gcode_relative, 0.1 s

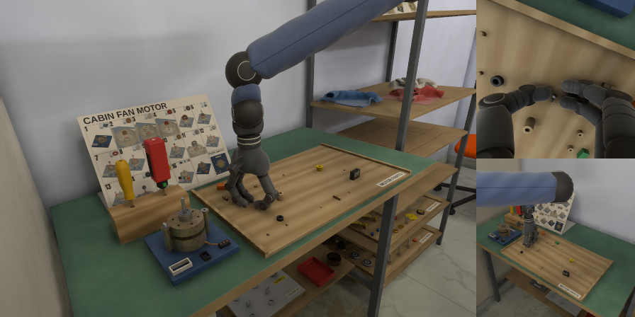R 755 -130 11, 0 0 -100, 96 28 0, 14, tips 0 -19 158, 15 17 160, -15 17 160. Base. Camera 193 267 445, 78 -50 -39, -56 -82 -7

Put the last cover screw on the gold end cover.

G91 G1 X0.0 Y0.0 Z0.0 A0.0 B0.0 C0.0 S8.2
M100 (thumb) 0.0 5.2 -0.2
M100 (index) 0.0 -4.5 -0.4
M100 (middle) 0.0 -4.4 -0.3
